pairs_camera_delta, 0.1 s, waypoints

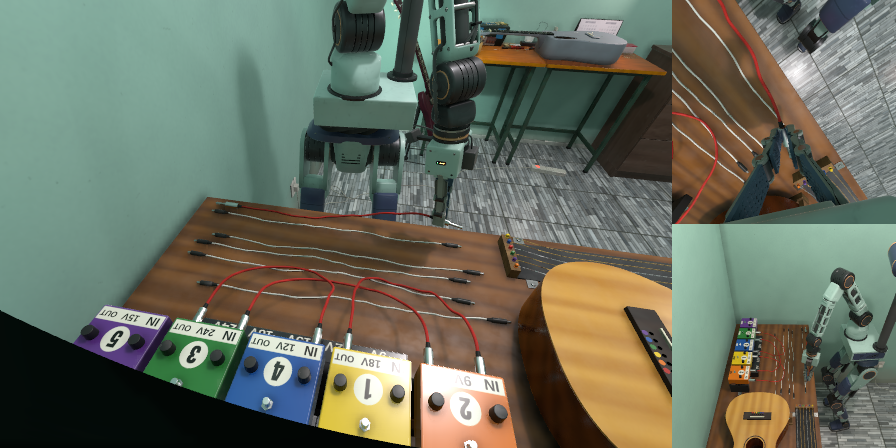R 232 -20 696, 11 78 62, 51 -58 64, 12. Base. Camera 545, 1 -73 -69

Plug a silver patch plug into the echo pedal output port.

position x=-17 y=-10 z=-29 rotation rx=-0.2 ry=+10.5 rz=+10.0 grip=-12 | base forward=+0 left=+0 turn_left=+0.0
